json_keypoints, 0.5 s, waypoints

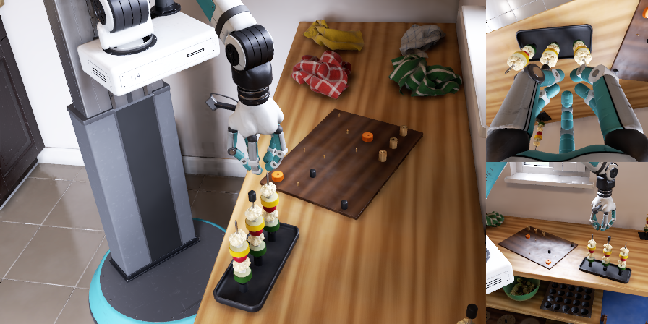R 640 -32 1078, 1 0 -100, 51 86 0, 25, tips 0 -20 147, 20 -6 147, 12 17 146, -12 17 146, -19 -6 146. Base. Camera 1431 -606 1797, -67 45 -59, 61 79 -8
{"arm": {"points": [639.2, -31.5, 1197.6, 628.7, -51.0, 1077.6, 651.4, -12.5, 1077.7], "thumb": [0.0, -20.1, 146.6], "index": [19.5, -6.0, 146.6], "middle": [11.8, 16.8, 146.4], "ring": [-12.0, 16.5, 146.2], "little": [-18.9, -6.2, 146.2]}, "base": [0.0, 0.0, 0.000]}

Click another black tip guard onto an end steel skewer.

{"arm": {"points": [562.4, 128.0, 1130.2, 553.4, 107.1, 1010.3, 571.8, 148.1, 1010.1], "thumb": [0.0, -20.2, 146.7], "index": [19.2, -6.6, 145.8], "middle": [12.0, 16.9, 146.4], "ring": [-11.9, 16.3, 146.2], "little": [-18.6, -6.5, 146.3]}, "base": [-0.1, -0.2, 0.000]}
